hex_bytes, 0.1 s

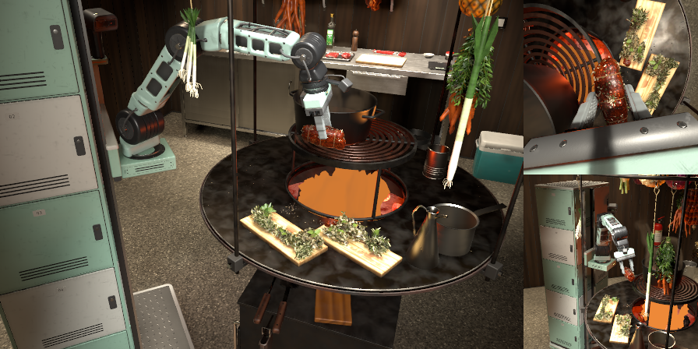R 175 461 1111, 26 96 8, -33 17 -93, 46. Camera 776, 0 48 88, 100 -1 0

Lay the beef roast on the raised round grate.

8DF7758688577DE75B9D8
